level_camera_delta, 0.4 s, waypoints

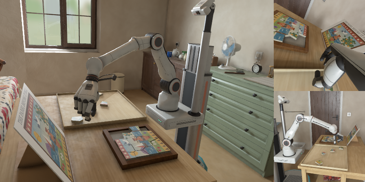R -206 481 1021, -2 100 -4, -8 -4 -100, 29, tips 24 32 155, 23 101 157, 9 62 105, -14 57 94, -30 55 85. Base. Camera 529, 2 30 96, 100 -7 0

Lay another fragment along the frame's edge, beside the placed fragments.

R409516545502467499501t500500500i500500500m500500499r500500500l501500499 B500500500
